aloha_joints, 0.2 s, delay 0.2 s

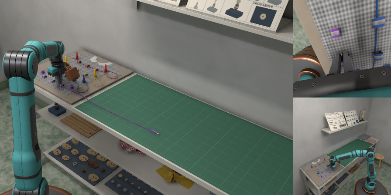R joints -51 9 102 0 69 129, 483 520 34, 0 0 -100, 98 21 0, 9. Base. Camera -240 -1155 1054, 54 65 -53, 78 -62 4
[-0.889, 0.162, 1.784, -0.001, 1.196, 2.251, 0.08, 0.000, 0.000, 0.000]

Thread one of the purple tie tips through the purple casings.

[-0.909, 0.179, 1.761, 0.000, 1.202, 2.271, 0.00, 0.000, 0.000, 0.000]
